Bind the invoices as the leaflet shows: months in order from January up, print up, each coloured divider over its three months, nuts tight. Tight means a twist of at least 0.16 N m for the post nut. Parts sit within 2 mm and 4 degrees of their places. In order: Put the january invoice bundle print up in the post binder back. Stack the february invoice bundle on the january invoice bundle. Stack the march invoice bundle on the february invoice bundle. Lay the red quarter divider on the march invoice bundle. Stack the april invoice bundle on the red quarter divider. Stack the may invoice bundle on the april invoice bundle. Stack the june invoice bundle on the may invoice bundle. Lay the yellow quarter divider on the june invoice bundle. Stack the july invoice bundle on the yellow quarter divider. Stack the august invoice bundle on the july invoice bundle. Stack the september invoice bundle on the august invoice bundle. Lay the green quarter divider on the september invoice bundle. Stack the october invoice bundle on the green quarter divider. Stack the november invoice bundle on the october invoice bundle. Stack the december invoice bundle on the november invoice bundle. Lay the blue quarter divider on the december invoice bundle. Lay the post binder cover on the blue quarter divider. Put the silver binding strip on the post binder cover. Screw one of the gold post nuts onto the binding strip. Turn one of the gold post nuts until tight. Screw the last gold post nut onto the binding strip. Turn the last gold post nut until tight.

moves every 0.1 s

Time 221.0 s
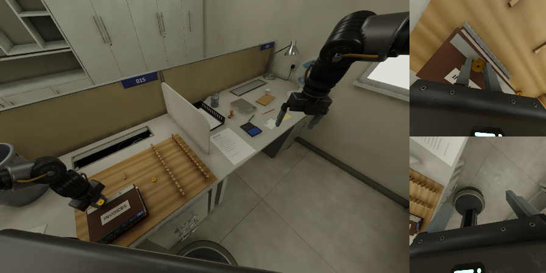C547 R587591348500600500599500487110e613507293 L379672304500600500527500596026e346568265

L499501499499453500500e500499502
L499501499500443500500
L500500500500443500500
L501500499500444500500
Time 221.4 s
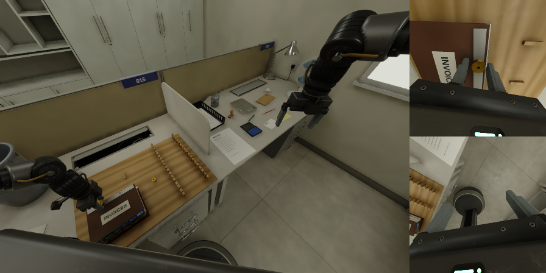C547 R588590348500600500599500487110e614507293 L379672303500600500448500585036e346568265

L501500500500444500500
L500500501500444500500
L500500501500445500500
L500500500500444500500
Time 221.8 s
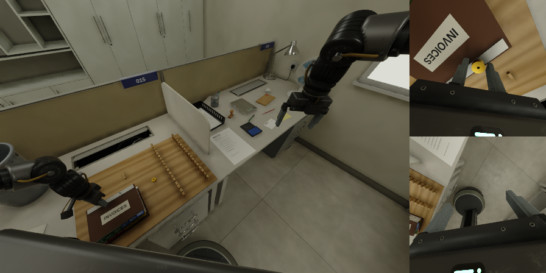C547 R588590348500600500599500487110e613507293 L379672304500600500404500528036e346568265

L500500499500444500500
L500499500500444501500
L500499500500445500500
L501500500500445500500
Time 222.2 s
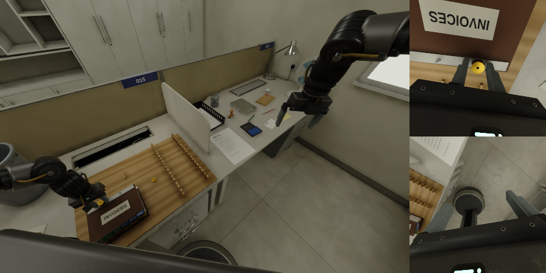C547 R588590348500600500599500487110e613507293 L379672303500600500420500439036e346568265

L500500500500444500500
L500500500500444500500
L500500499500444500500
L500500499500444500500
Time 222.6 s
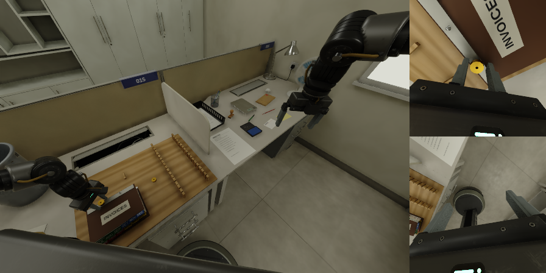C547 R588590348500600500599500487110e613507293 L379672303500600500492500400036e346569265

L500500500500444500500
L500500500500444500500
L500500500500445500500
L500500500500444500500e500498502
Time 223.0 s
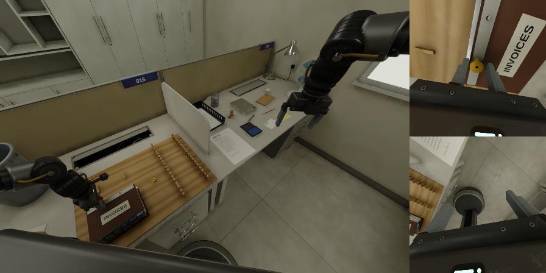C547 R588590348500600500599500487110e613507293 L379672303500600500569501428036e346569264

L500500500500444500500
L500499500500444499500
L500500499500451499464
L500500500500490500500
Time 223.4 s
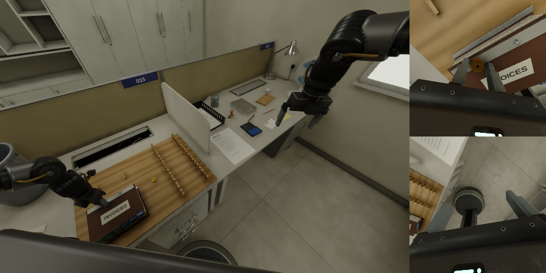C547 R588590348500600500599500487110e613507293 L379672303500600500599500490036e346568265

L501500501500532500500
L500500500500553500500
L502500500500556500500
L502500500500557500500
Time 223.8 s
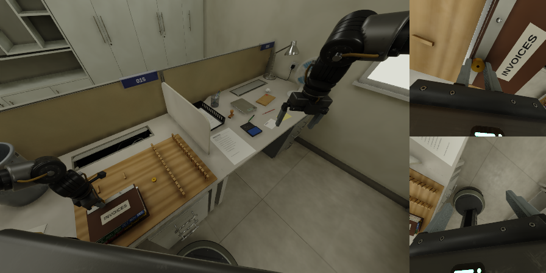C547 R588590348500600500599500487110e614507293 L378672303500600500567500425026e346569265

L503500500500557500500
L503500500500557500500
L503500499500557499500
L503500499499557499500
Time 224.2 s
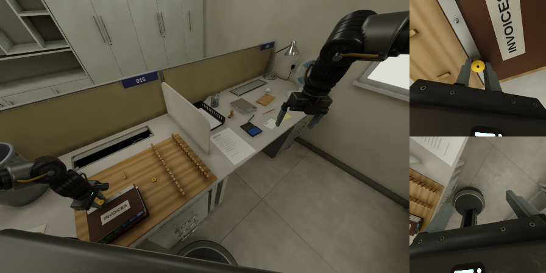C547 R588590348500600500599500487110e614507293 L378672304500600500489500401026e346568265

L503500499499557500500
L503500498500557499500
L503500498500558499500
L503500497499556500500
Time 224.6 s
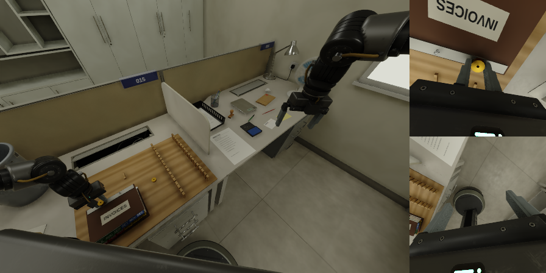C547 R588590348500600500599500487110e614507292 L379672304500600501419500442026e346569265

L503500497499557500500
L502500497499558499500
L502500497499557499500
L501500497499557500500
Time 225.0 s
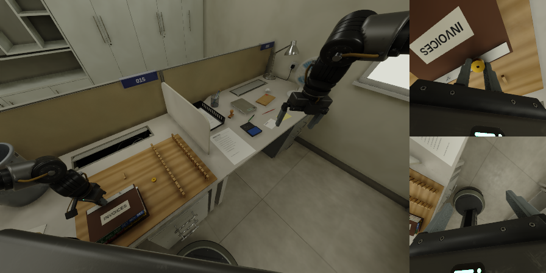C547 R588590348500600500599500487110e613507292 L379672304500600500402500521026e346569265

L501500497499557500500
L501499497499557500500
L500499497499557500500
L500499498500557500500
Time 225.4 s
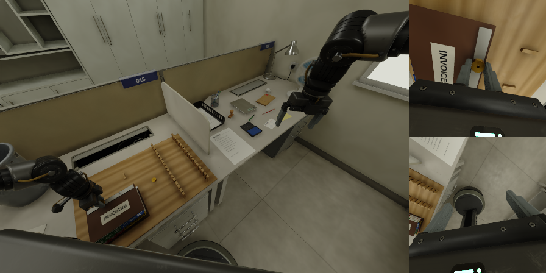C547 R588590348500600500599500487110e614507292 L379672304500600500451500587026e346569265

L500499498500557500500
L500499498499557500500
L500499498499553500500
L500499499500533500500e500496502
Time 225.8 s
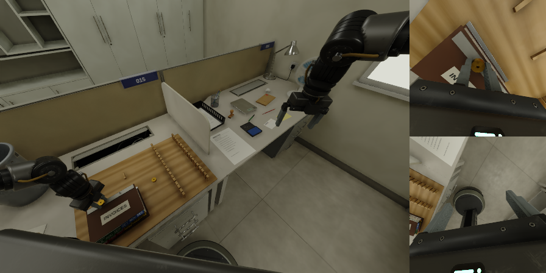C547 R588590348500600500599500487110e614507293 L379672304500600500526500597026e346569265

L500499499500512500500
hold
hold
L500499499500477500510
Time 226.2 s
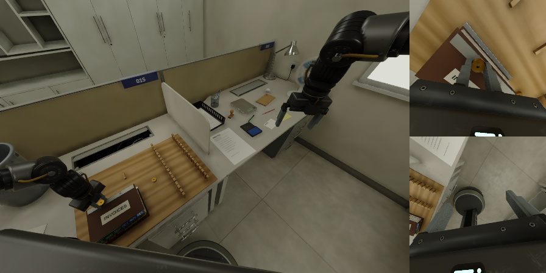C547 R588591348500600500599500487110e614507293 L379673304500600500526500596026e346568265

L500499499500454500500
L500499499500445500500
L500500500500445500500
L500500500500444500500
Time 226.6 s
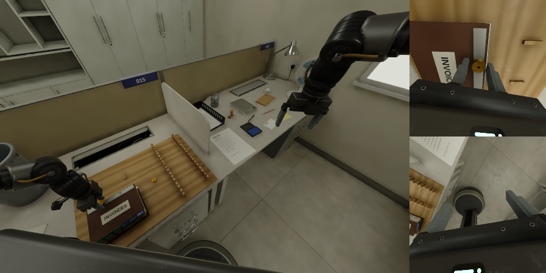C547 R588590348500600500599500487110e613507293 L379673304500600500448500585036e346568265

L500500500500444500500
L500500500500444500500
L500500500500444500500
L500500500500444500500
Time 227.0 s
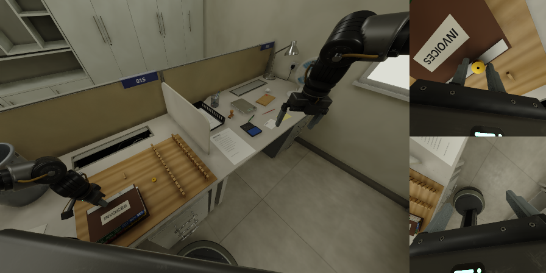C547 R588591348500600500599500487110e614507293 L379673303500600500402500517036e346568265

L500500500500445500500
L500500500500445500500
L500500500500444500500
L500500500500443500500
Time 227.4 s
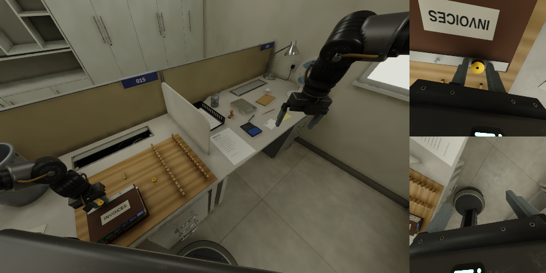C547 R588591348500600500599500487110e614507293 L379673303500600500421500439036e346569265

L501500500500445500500
L501499500500444500500
L500499500500444500500
L499500500500444500500
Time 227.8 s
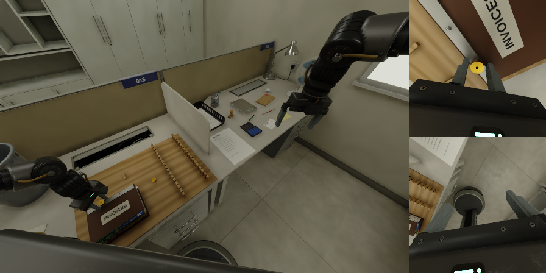C547 R588591348500600500599500487110e613507293 L379673304500600500493500400036e346569265

L500500500500444500500
L500500500500444500500
L500500499500444500500
L500500499500445500500
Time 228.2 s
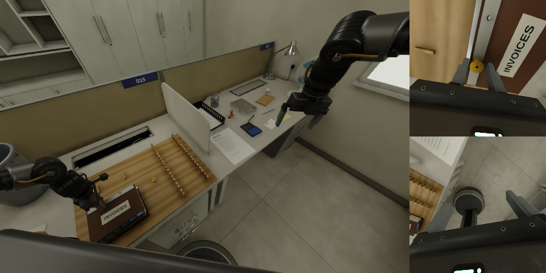C547 R588591348500600500599500487110e613507293 L379673303500600500569500427036e346569264

L500500500500444500500e500498502
L500500500500444500500
L500499500500452500464
L501500500500491499500
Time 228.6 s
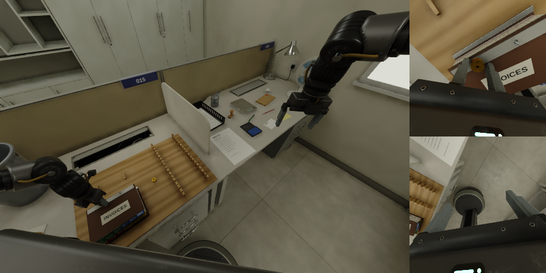C547 R588590348500600500599500487110e613507293 L379673303500600500599500490035e346569265

L501500500500532499500
L500500500500552500500
L502500500500557500500
L502500500500557500500
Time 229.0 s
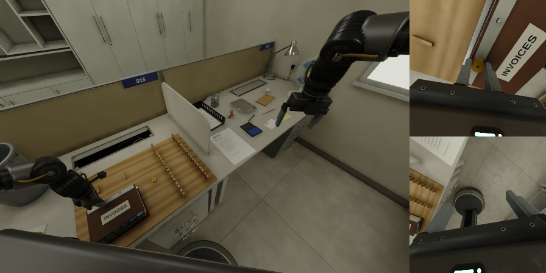C547 R588590348500600500599500487110e614507293 L379673304500600500566500425026e346569265

L502500500500557500500
L502500499500557500500
L502500499500557500500
L503500499500557500500
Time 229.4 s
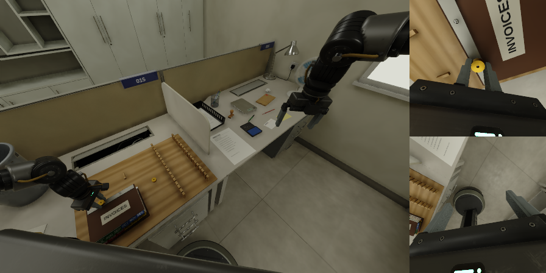C547 R588590348500600500599500487110e614507293 L378673304500600500489500401026e346569265

L503500499500557500500
L503500498499558500500
L502500498499557499500
L502500498499557499500
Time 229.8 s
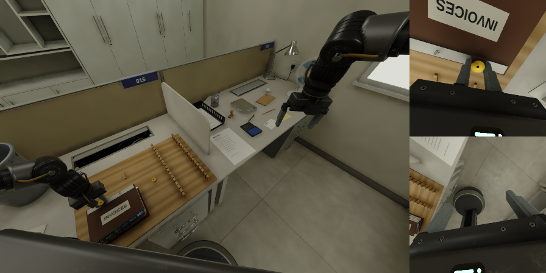C547 R588590348500600500599500487110e614507293 L379673304500600500419500442026e346569265

L502500498500557500500
L502500498500557500500
L502500497499557500500
L501499497499557500500
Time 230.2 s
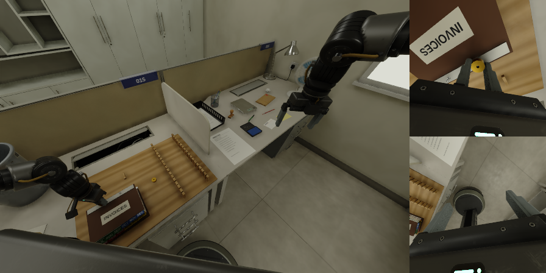C547 R588590348500600500599500487110e614507293 L379673304500600501402499521026e346569265

L501499497499557500500
L501499497499558500500
L500499498499557500500
L500499498499557500500
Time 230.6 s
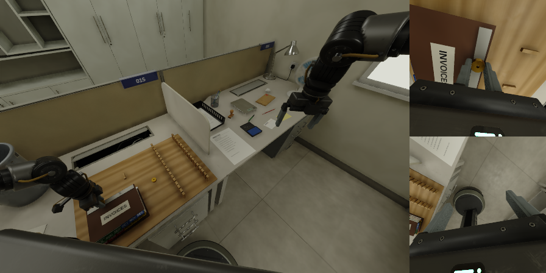C547 R588590348500600500599500487110e614507293 L379673304500600500451500587026e346569265

L500499498500557500500
L500499498500557500500
L500499498499552500500
L500499499499534500500
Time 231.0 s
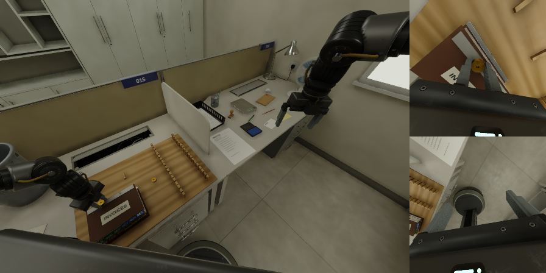C547 R588590348500600500599500487110e614507293 L379673304500600500526500597026e346569265

hold
L500499499500502500500
hold
hold
L500499499500477500510
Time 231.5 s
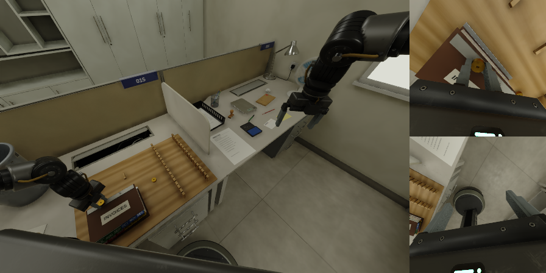C547 R588590348500600500599500487110e614507293 L379673304500600500530500595026e346569265

L500499499500454500500e500498501
L500499499500444500500
L500499500500444500500
L500500500499445500500
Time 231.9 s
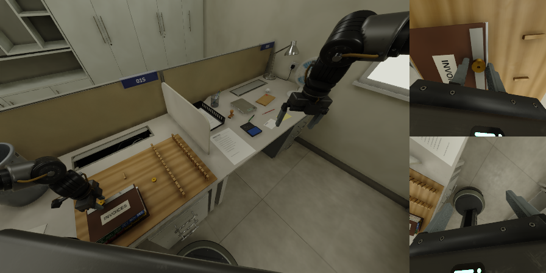C547 R588590348500600500599500487110e613507293 L379672304500600500457500590036e346568265

L500500500500444500500
L500501500500444500500
L500500500500444500500
L501500500500444500500
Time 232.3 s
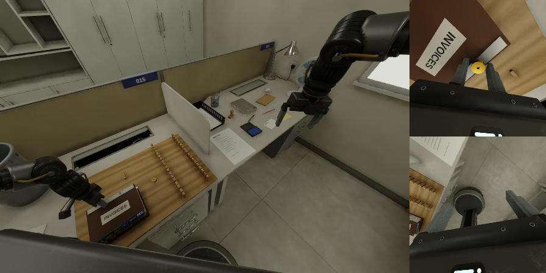C547 R588590348500600500599500487110e614507293 L379673303500600500404500528036e346569265

L500500500500445500500
L500500500500444500500
L500499500500444500500
L500499500500444500500
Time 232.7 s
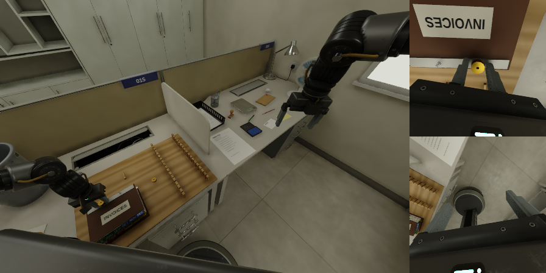C547 R588590348500600500599500487110e614507293 L379673304500600500415501448036e346569265

L500500500500444500500
L500500499499444500500
L500500500499444500500
L500500500500444500500e500497502
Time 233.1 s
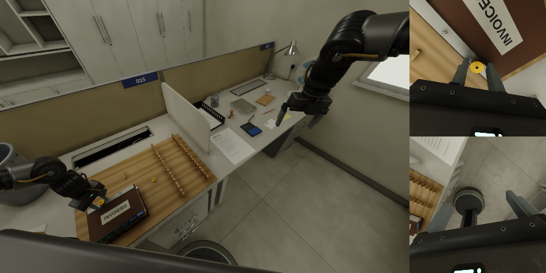C547 R588590348500600500599500487110e613507293 L379672304500600500482500402036e346569265

L500500500500444501500
L500499500500445500500
L501500499500444500500
L500500500500444500500
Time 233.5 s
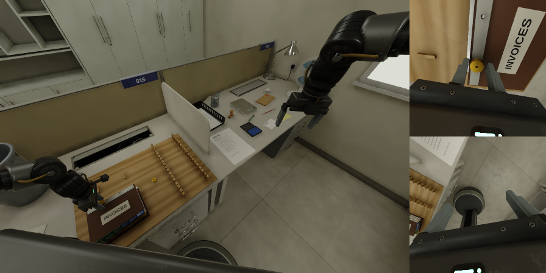C547 R588590348500600500599500487110e613507293 L379673303500600500561500420036e346569265

L500500500500444500500
L500500500500444500500
L501500500500452500464
L500500500500491500500
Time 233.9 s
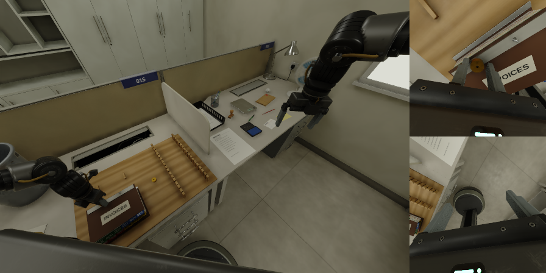C547 R588590348500600500599500487110e614507293 L379673304500600500599500488036e346569265

L500500500500532500500
L500500499500552500500
L502500500500556499500
L502500499499557500500
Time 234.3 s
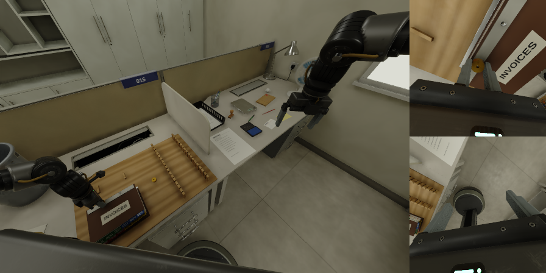C547 R588590348500600500599500487110e614507293 L379673304500600500574500433024e346569265

L502500499500558500500
L502500499500557499500
L502500499499556500500
L502500499500557500500
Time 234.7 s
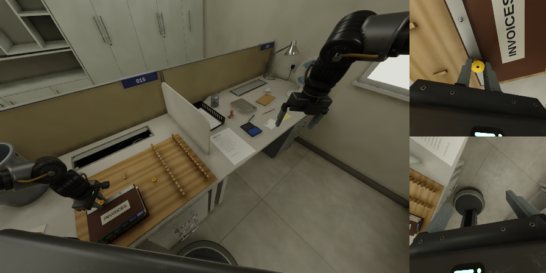C547 R588590348500600500599500487110e614507293 L379673304499600500499500400024e346569265

L502500499500557499500
L502500498499556499500
L502500498499556500500
L502499498499557500500
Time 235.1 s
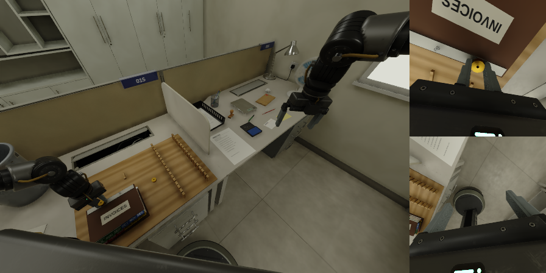C547 R588590348500600500599500487110e614507293 L379673304500600501432500426024e346569265

L502499498499556500500
L502499498499557500500
L501499498499557500500
L501499498499557500500
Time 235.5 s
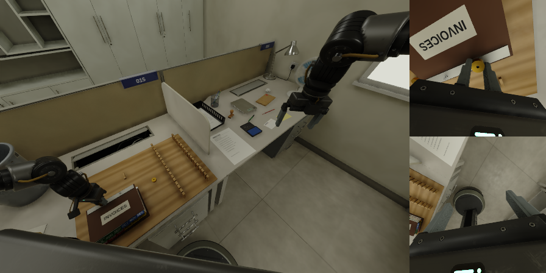C547 R588590348500600500599500487110e614507293 L379673304500600501401500512024e346569265

L501499498499556500500
L501499498499556500500
L501499498500557500500
L500499498500557500500
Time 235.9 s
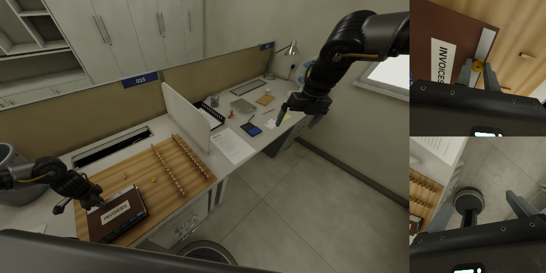C547 R588590348500600500599500487110e614507293 L379673304500600501442500581024e346569265

L500499498499557500500
L500499498500557501500
L500499498500552500500
L500499499500533500500
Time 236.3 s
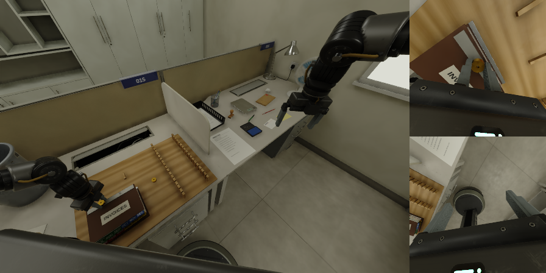C547 R588590348500600500599500487110e614507292 L379673304500600500521500598024e346569265

hold
hold
hold
L500499499500477500511e501498503
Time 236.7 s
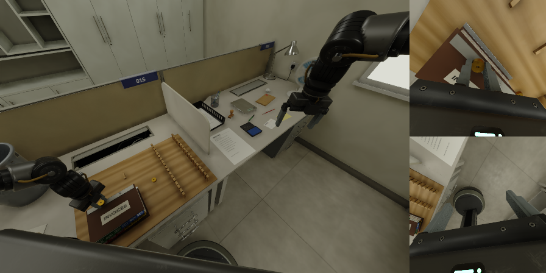C547 R588590348500600500599500487110e614507293 L379673304500600500530500595024e346569265

L500499499500454500500
L500499499500444500500
L500499499499444500500
L500500500500444500500
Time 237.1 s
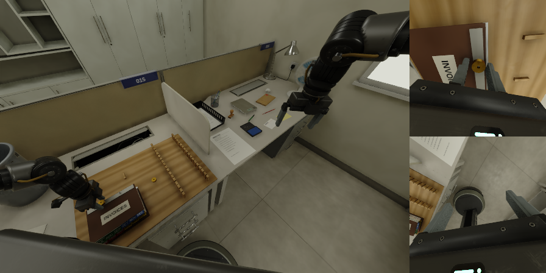C547 R588590348500600500599500487110e613507293 L379672304500600500457500590035e346568266

L500500500500444500500
L500500500500444500500
L500500500500444500500
L501500500500445500500
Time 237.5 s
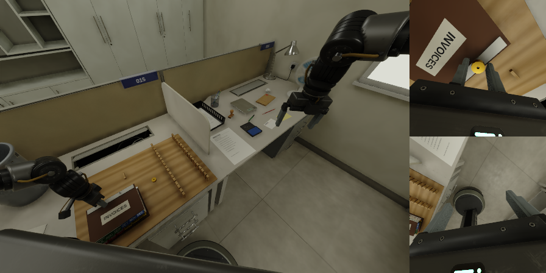C547 R588590348500600500599500487110e613507293 L379673303500600500404500528035e346568265

L501500500500444500500
L500500500500444500500
L500499500500444500500
L500499500500444500500
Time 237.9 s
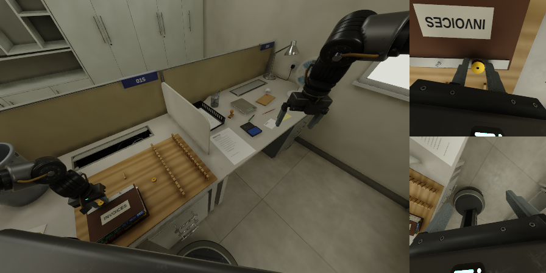C547 R588590348500600500599500487110e613507293 L379672304500600500415501448035e346568265

L500500500499444500500
L500500500499444500500
L500500500500444501500
L500500500500444501500
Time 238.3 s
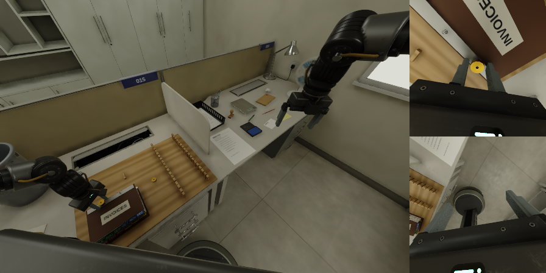C547 R588590348500600500599500487110e613507293 L379672304500600500482500402035e346569265

L500500500500444500500
L500500499500444500500
L500500499500444500500
L500500500500445500500
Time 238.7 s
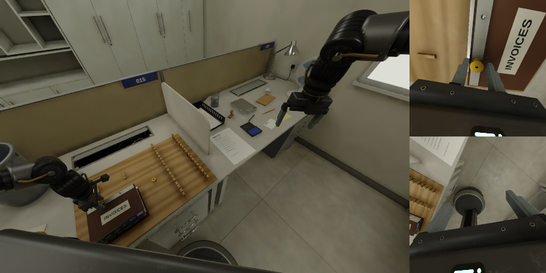C547 R588590348500600500599500487110e613507293 L379673303500600500561500421035e346569265

L500500500500444500500e500497502
L500499500500444500500
L500499501500452500465
L500500499500490500500
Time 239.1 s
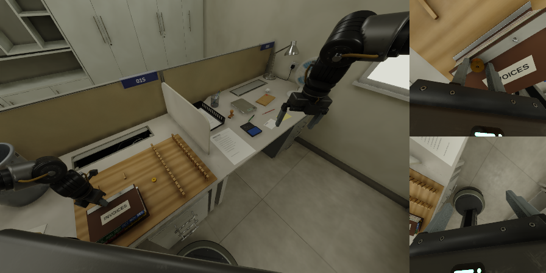C547 R588590348500600500599500487110e613507293 L379673304500600500599500488035e346569265

L500500499500532500500
L501500499500553500500
L501500499500557500500
L502500499500557500500
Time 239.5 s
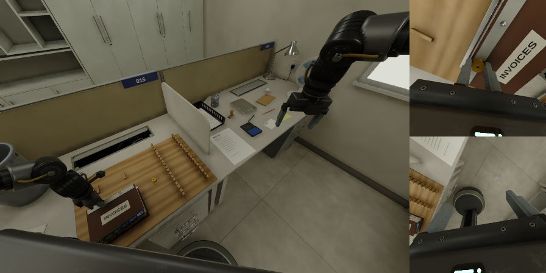C547 R588590348500600500599500487110e614507293 L379673304500600500573501432025e346569265

L502500499499556500500
L502500499499557500500
L501500499500557500500
L501500499500557499500
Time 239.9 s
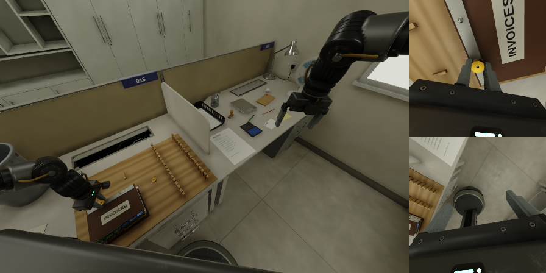C547 R588590348500600500599500487110e614507293 L379673304500600500499500400024e346569265

L501500499499557500500
L501500499500556500500
L501500499500557500500
L501500499500557500500
